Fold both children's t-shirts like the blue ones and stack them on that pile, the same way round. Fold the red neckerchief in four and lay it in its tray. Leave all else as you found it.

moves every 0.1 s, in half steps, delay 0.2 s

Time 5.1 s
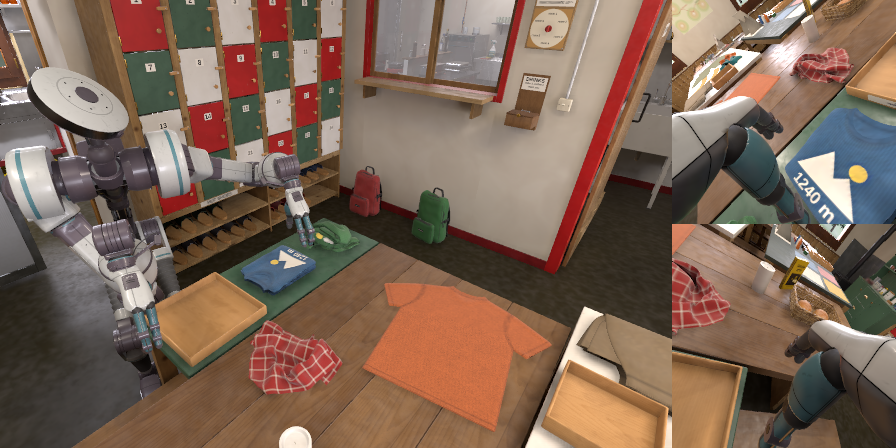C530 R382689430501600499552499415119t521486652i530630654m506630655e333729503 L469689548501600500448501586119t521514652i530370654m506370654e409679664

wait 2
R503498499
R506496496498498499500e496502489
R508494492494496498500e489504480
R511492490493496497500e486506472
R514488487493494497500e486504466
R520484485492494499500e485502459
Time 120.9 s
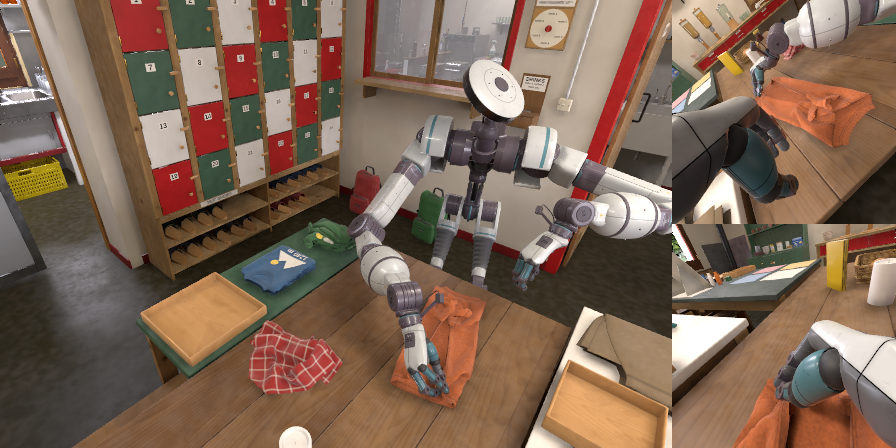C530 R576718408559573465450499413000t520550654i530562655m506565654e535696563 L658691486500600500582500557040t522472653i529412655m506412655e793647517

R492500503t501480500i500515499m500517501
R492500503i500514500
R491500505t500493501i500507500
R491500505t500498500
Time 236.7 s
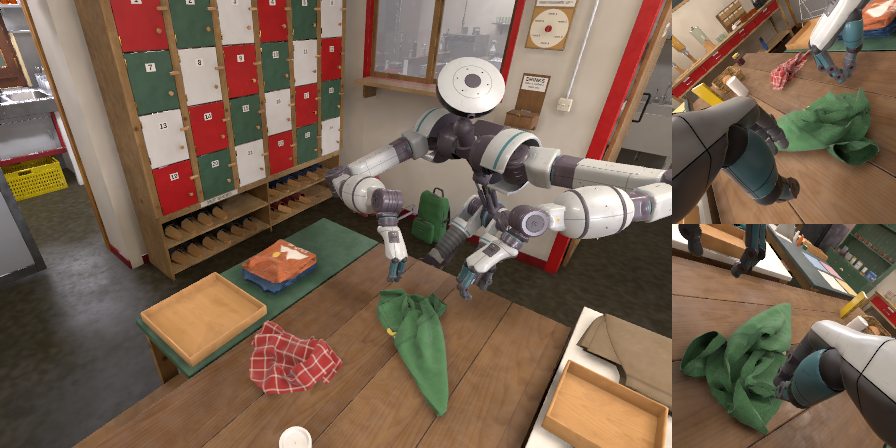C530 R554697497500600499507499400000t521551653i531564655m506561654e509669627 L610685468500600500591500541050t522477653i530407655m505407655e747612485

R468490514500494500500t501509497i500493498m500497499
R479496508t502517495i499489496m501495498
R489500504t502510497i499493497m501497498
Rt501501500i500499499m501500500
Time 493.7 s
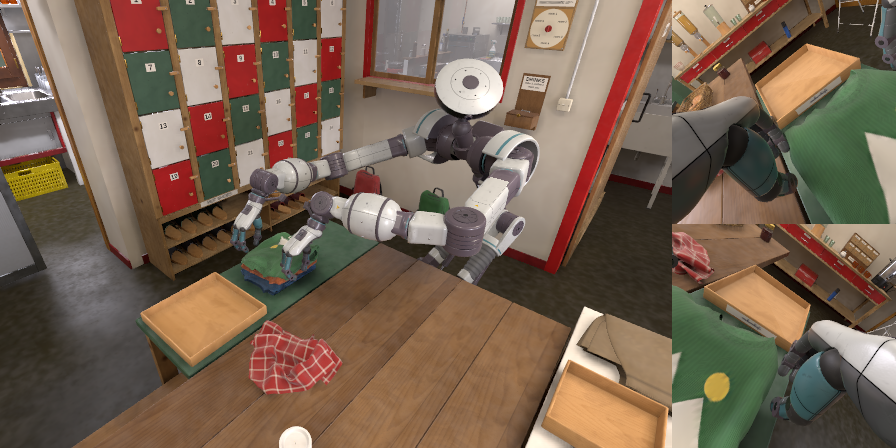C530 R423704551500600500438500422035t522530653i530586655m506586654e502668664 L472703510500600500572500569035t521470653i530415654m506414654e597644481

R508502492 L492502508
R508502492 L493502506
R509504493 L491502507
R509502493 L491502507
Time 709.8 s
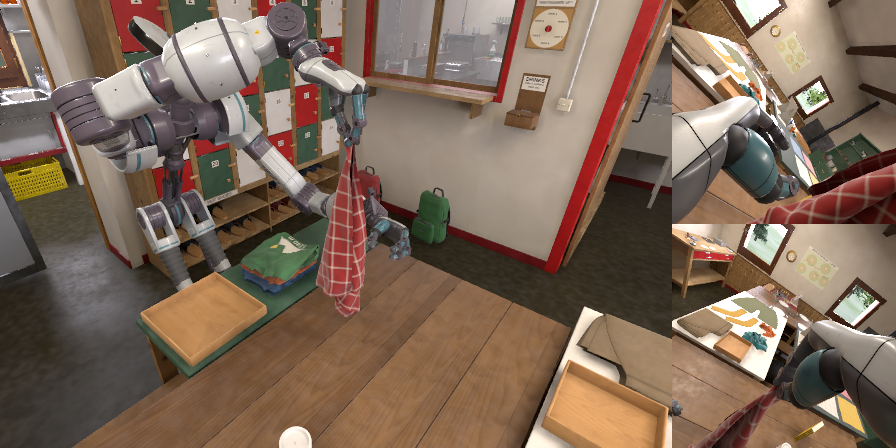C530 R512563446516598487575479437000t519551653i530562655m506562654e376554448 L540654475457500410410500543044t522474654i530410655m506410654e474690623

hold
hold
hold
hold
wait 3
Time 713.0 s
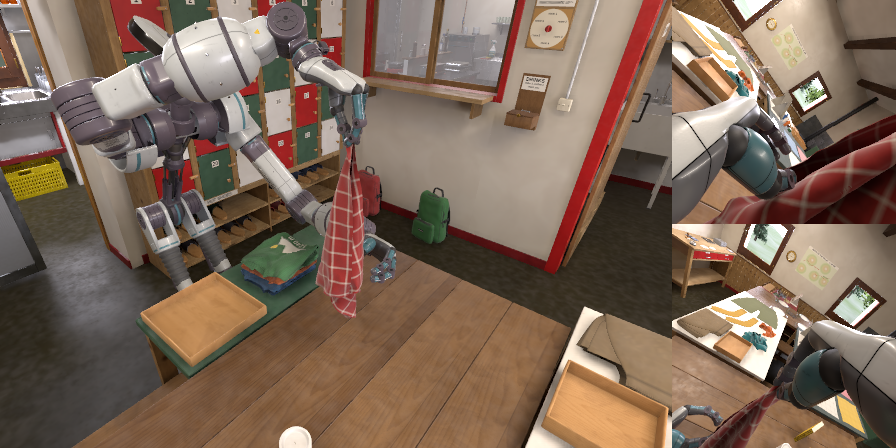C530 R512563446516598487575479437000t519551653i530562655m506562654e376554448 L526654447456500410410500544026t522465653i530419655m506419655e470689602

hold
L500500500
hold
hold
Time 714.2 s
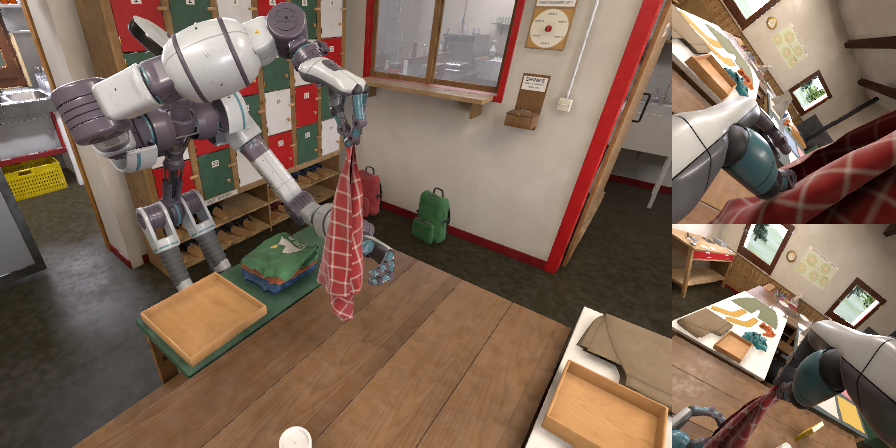C530 R512563446516598487575479437000t519551653i530562655m506562654e376554448 L525654445456500410410500544026t522465653i530419655m506419655e469690600

hold
hold
hold
hold
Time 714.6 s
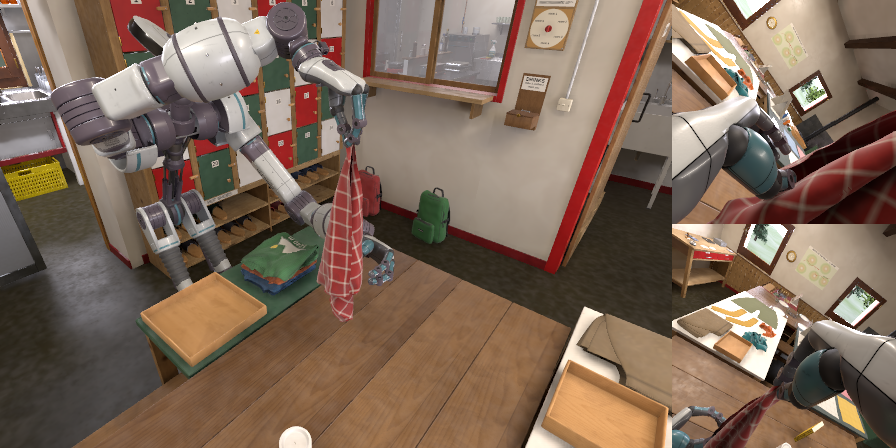C530 R512563446516598487575479437000t519551653i530562655m506562654e376554448 L525654445456500410410500544026t522465653i530419655m506419655e469690600

hold
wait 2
L497500501t500498500i500505499m500503500
L496502505t500496500i500507499m500505500
L495502507m500505500
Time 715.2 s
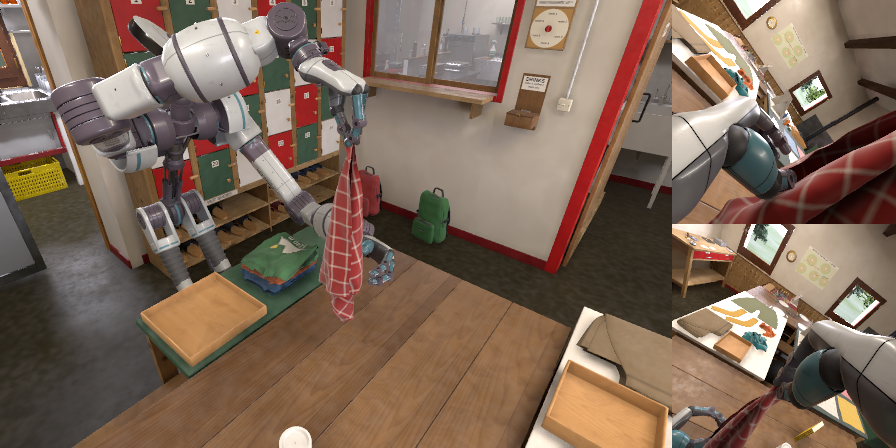C530 R512563446516598487575479437000t519551653i530562655m506562654e376554448 L525654445456500410410500544026t522465653i530419655m506419655e469690600

L496502505t500496500i500505500m500505500
L496500505t500497500i500504500m500505500
L496500505t499497500i500504500m500505500
L497500503t499497500i500505500m500505500
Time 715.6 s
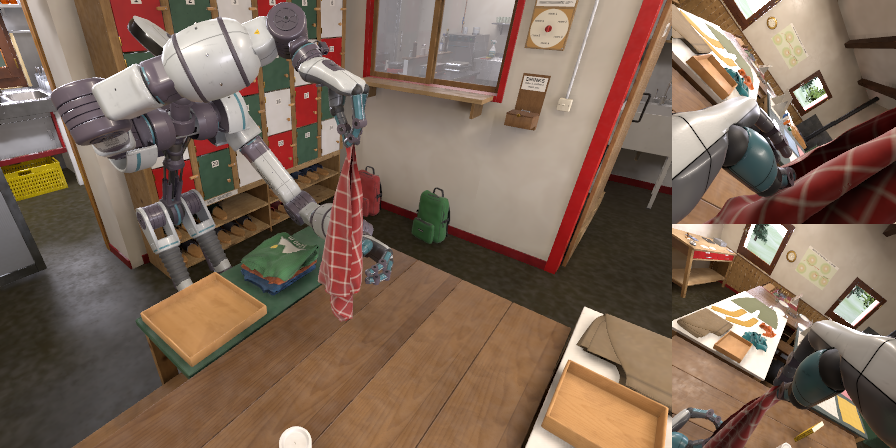C530 R512563446516598487575479437000t519551653i530562655m506562654e376554448 L524654446456500410410500544016t522461653i530426654m506424655e469690601

Lt500496500i500504500m500505500
Lt500496500i500505500m500506500
Lt500496500i500505500m500506500
Lt500496500i500505500m500506499
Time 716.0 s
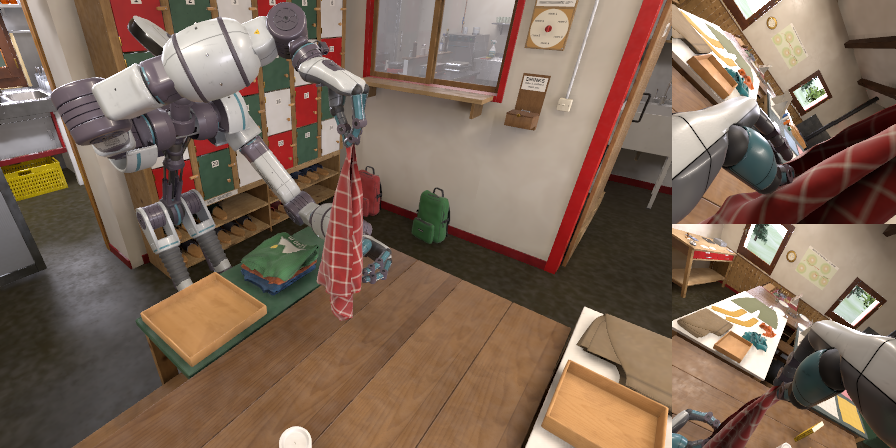C530 R512563446516598487575479437000t519551653i530562655m506562654e376554448 L523654447456500410410500544006t521457653i530431655m506430655e468691602

Lt500496500i500505499m500505499
Lt500495500i500505499m500504500
Lt500494500
Lt500497499i500502499m500501500
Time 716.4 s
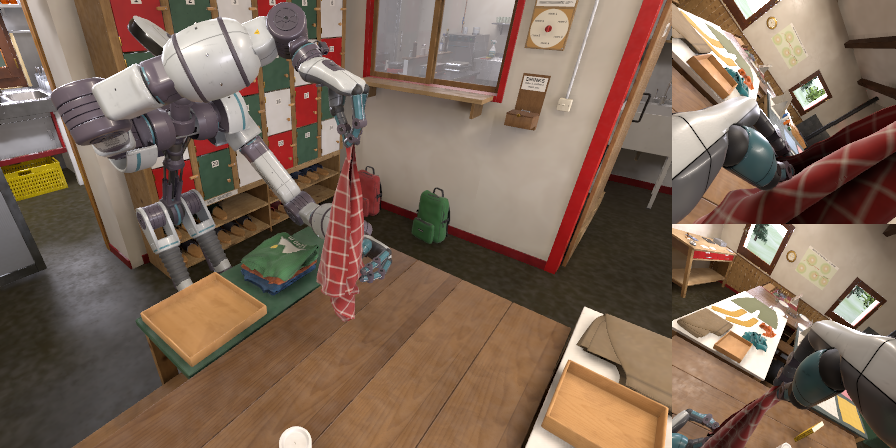C530 R512563446516598487575479437000t519551653i530562655m506562654e376554448 L523654447456500410410500544000t521454653i530435655m506438654e468691602

Lt501490497i500508497m500503498
Lt501484495i499512496m500505497
Lt502481494i499514495m500506497
hold
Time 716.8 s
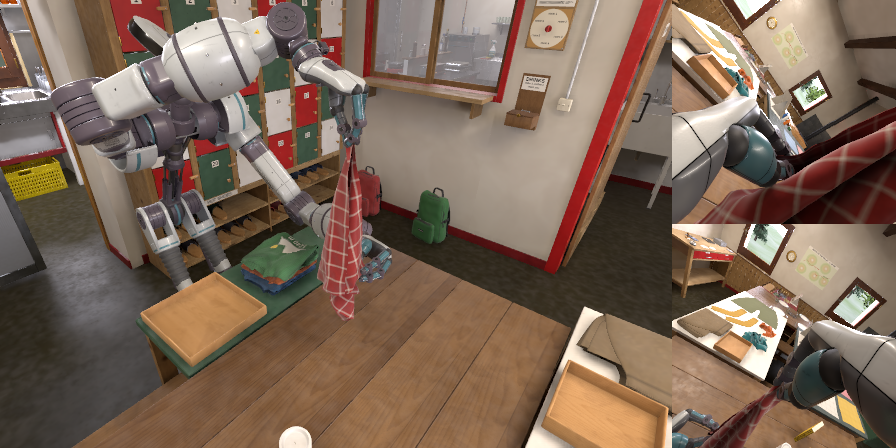C530 R512563446516598487575479437000t519551653i530562655m506562654e376554448 L523654447456500410410500544000t521453654i530435655m506439655e468691602

hold
R499500497 L505498504503498499500
R499502493 L511492509505498498500
R495506487 L523484518511496496500
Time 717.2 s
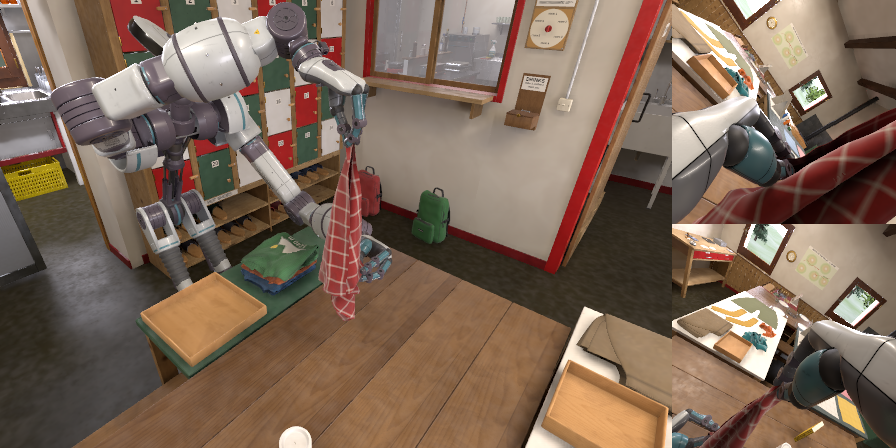C530 R512563446516598487575479437000t519551653i530562655m506562654e376554448 L523654447456500410410500544000t521453654i530436655m505440654e468691602

R493508482 L533476525516492494500
R491510475 L541470531520490493500m501504498
R490512472500502500500e486504492 L544468534525490493500
R488514471 L545466537525490491500
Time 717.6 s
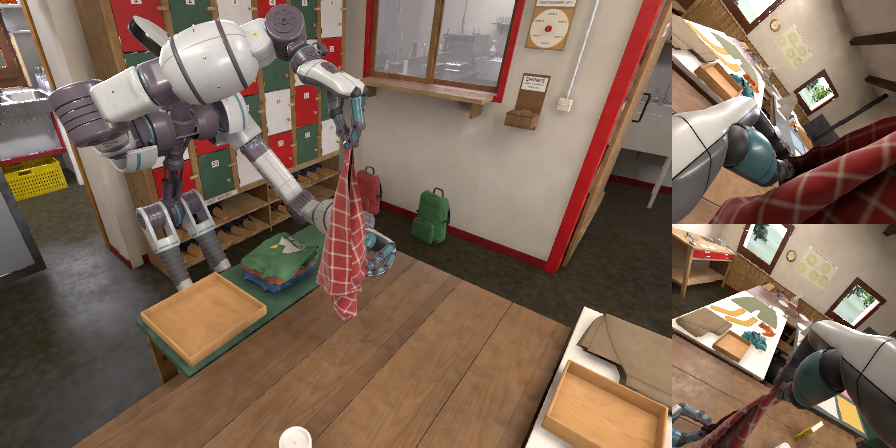C530 R511564444516598487575479437000t519551653i530562655m506562654e374555447 L528651450460507409409499540000t521453654i530436655m505440654e470689603

R490512474 L546466535525490491500
R491514475 L542466533525490491500
R491516475 L539466530525488491500
R491518476 L536466528525488491500
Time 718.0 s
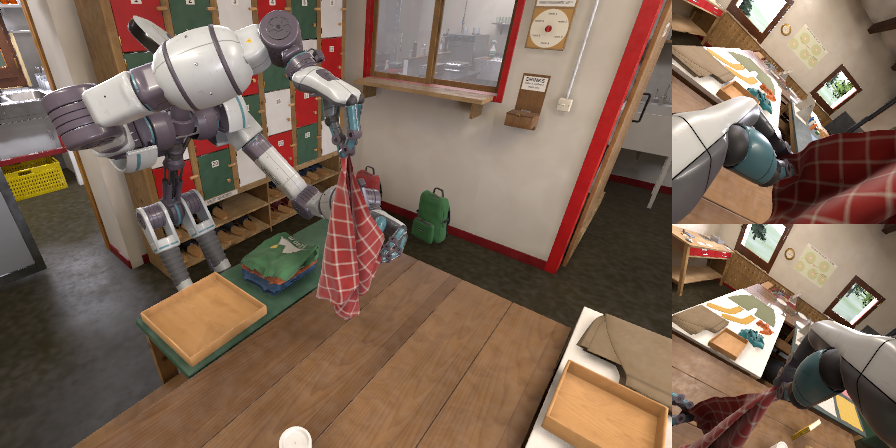C530 R509567438516598487574479436000t519551653i530562655m506562654e372556445 L537645458467525409406498533000t521453654i530436655m506440654e477684605

R491516476 L533466525524490491500
R492516479 L528466525525490491500
R493518480 L525468524525490491500
R493518480 L522466520524494491500
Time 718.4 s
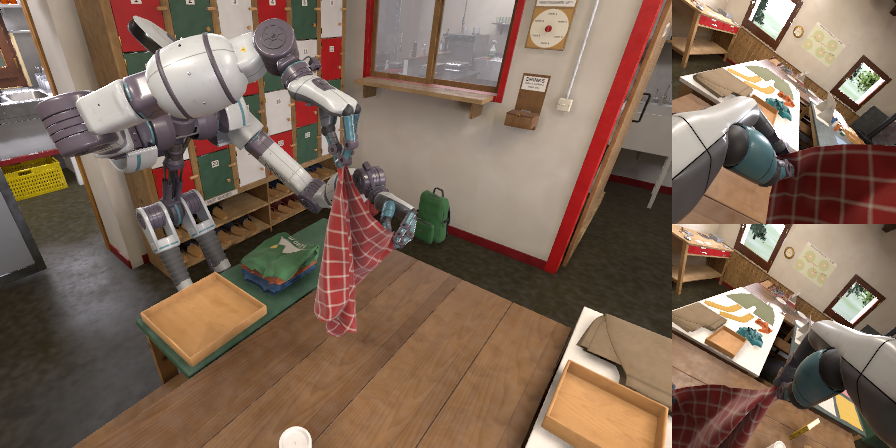C530 R507570433516598487574479436000t519551653i530562655m506562654e369559443 L545639464477543413403499525000t521453654i530436655m506440654e484676605

R493518480e487502494 L519468517524498491500
R495520482e487502494 L517466516523502488500
R494520484e490508493 L515466515522508485500
R494522484e492512492 L517468516522510485500
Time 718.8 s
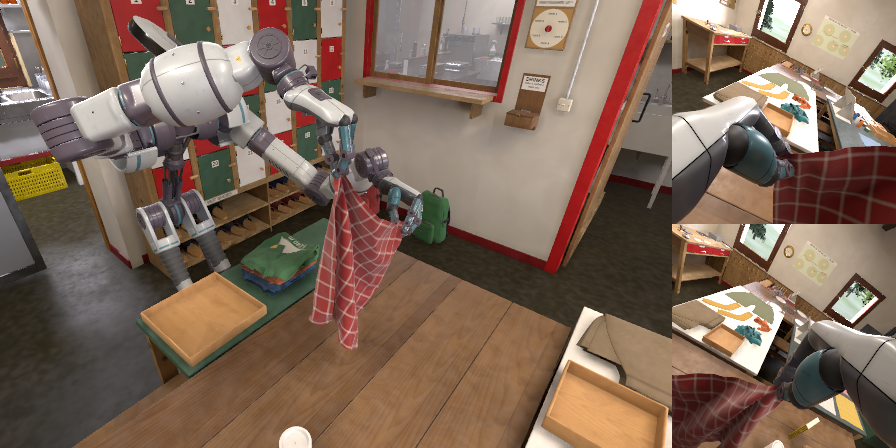C530 R506573429516598487574479436000t519551653i530562655m506562654e367561441 L550634469484556419402501520000t521453654i530436655m506440654e491667605

R496522485499500502500e494516493 L515470515522512485500
R496518485e498510495 L516466513522512485500
R496524485 L513472514522510485500
R496522485 L514468513520510485500
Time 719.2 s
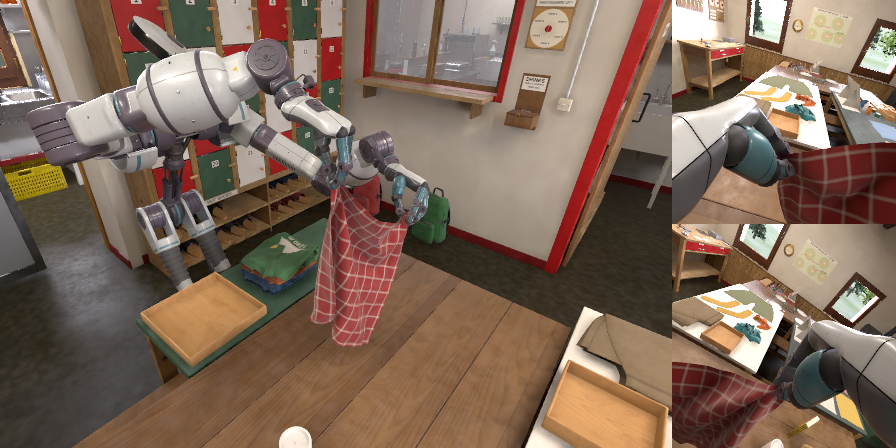C530 R505578425516598486574479437000t519551653i530562655m506562654e365563440 L554626473487571431404508527000t521453654i530436655m506440654e498657605

R495526487502502501500 L510470513522510485500
R496526485 L510468513522510485500
R496524485 L510468511522512485500
R495526487 L510470511522512485500e519448497
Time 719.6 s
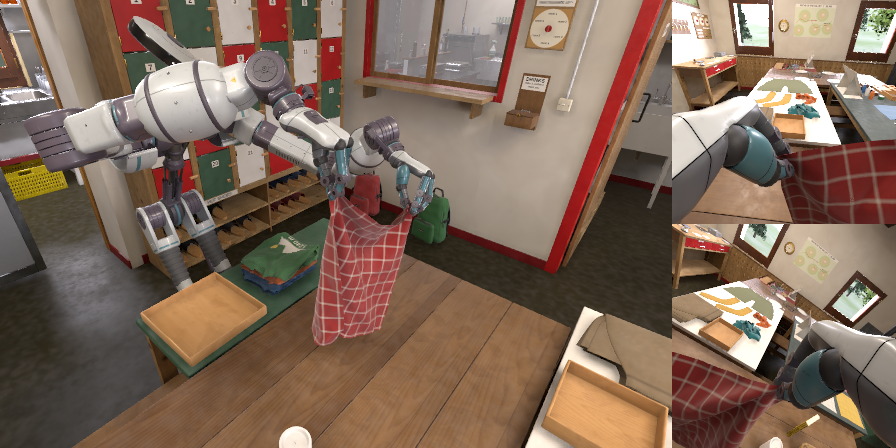C530 R504583422515598487574480436000t519551653i530562655m506562654e364566439 L557621476491582444407513535000t521453654i530436655m506440654e503647604

R497526488 L508470512522510485500e518448499
R496530489501500503500 L506470511521510487500
R498530490 L505470509521510487500
R498530490 L503472508520510485500
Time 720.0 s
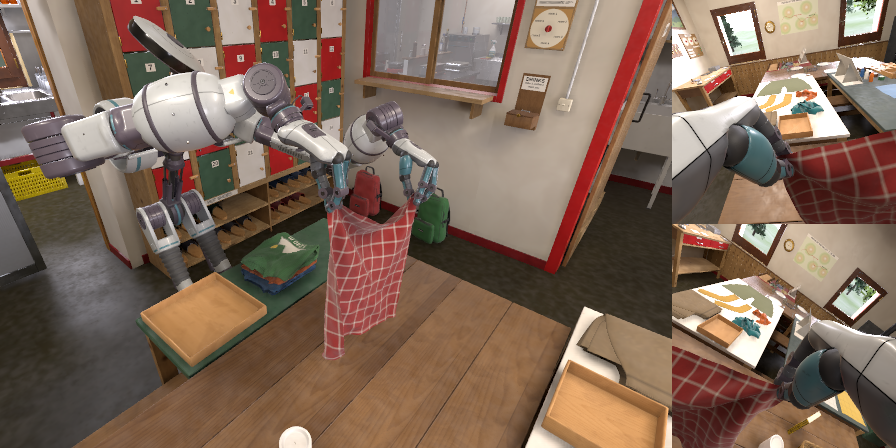C530 R503589419515598487574480436000t519551653i530562655m506562654e362569437 L559615479496591459412517545000t521453654i530436655m506440654e507636604

R498530490e492510494 L501472507520510485500
R497532492e493508495 L499472506522512485500
R497530492502500501500 L499470506522512485500
R499530493 L498476506519510486500
